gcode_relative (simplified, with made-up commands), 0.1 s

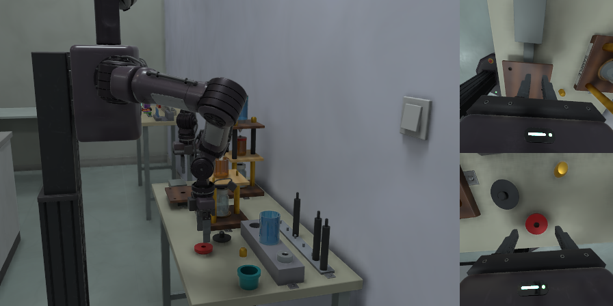R 301 -174 62, 0 0 -100, 1 -100 0, 77. L 342 347 112, 1 0 -100, 100 1 1, 22. Base. Camera 56 -1367 602, 26 94 -23, 97 -26 1

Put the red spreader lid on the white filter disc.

T1 G91 G1 X0.0 Y0.0 Z-3.7
